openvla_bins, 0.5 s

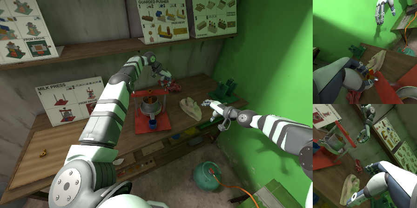R 280 45 624, -16 40 91, -34 -88 33, 81, tips 13 -10 103, 18 89 104, 3 90 105, -11 90 102. L 60 -124 739, -1 71 70, -98 14 -15, 14, tips 13 -24 104, 20 -50 106, 6 -50 105, -8 -35 50. Base. Head 37 44. Camera 710, 0 -72 -69

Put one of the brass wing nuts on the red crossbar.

128 128 128 128 128 128 255 128 128 128 128 128 128 128 128 128 128 128 128 128 132 132 128 128 128 1 128 128 128 128 128 128 128 128 128 128 128 128 128 128 128 128 128
